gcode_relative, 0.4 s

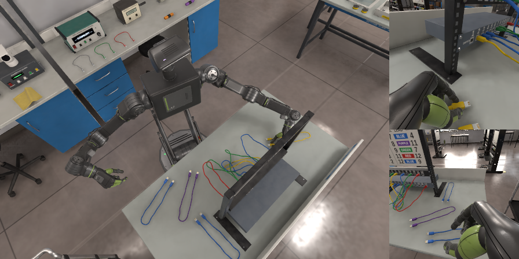R 330 -421 285, -12 62 -77, 98 17 -1, 14, tips 14 26 125, 15 67 126, 6 43 74, -10 40 66, -21 39 59. L 461 466 17, -18 -61 -77, -96 27 1, 2, tips 15 -35 124, 16 -58 125, 6 -45 63, -10 -42 57, -22 -42 52. Base. Camera 822 -198 1322, -47 18 -87, 45 89 -6

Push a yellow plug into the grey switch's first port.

T1 G91 G1 X0.4 Y0.1 Z-0.1 A0.0 B0.0 C0.0 S14.4
T2 G91 G1 X-3.8 Y3.3 Z29.0 A0.0 B-0.2 C5.5 S0.0
